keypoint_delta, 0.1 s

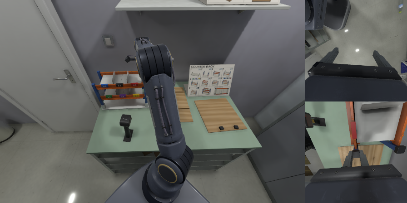R -50 480 606, 0 100 1, -6 0 100, 21. L -396 491 -307, 0 100 0, -43 0 -91, 110. Base. Head -45 48. Camera 743, 0 75 67, 100 0 0

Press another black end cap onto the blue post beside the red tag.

R500505500498499521500500478 L500500500 B500500500 E501500
